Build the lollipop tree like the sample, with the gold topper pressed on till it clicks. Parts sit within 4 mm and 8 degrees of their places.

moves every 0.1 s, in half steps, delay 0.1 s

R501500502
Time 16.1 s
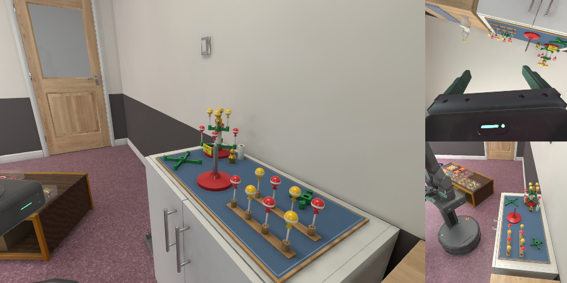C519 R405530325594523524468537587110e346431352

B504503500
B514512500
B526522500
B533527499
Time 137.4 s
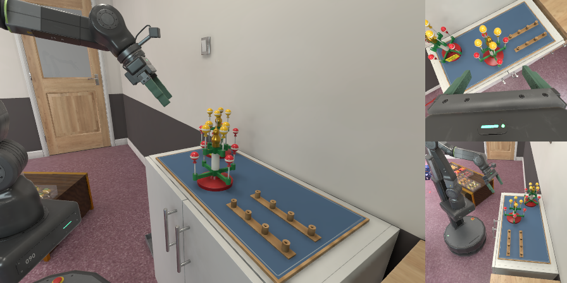C519 R470523406560580509514501401110e350455374

hold
hold
hold
hold
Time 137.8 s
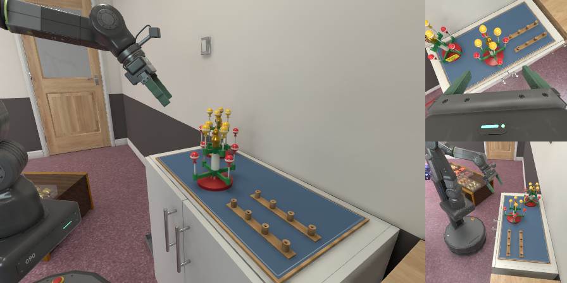C519 R470523406560580509514501401110e350455374

done
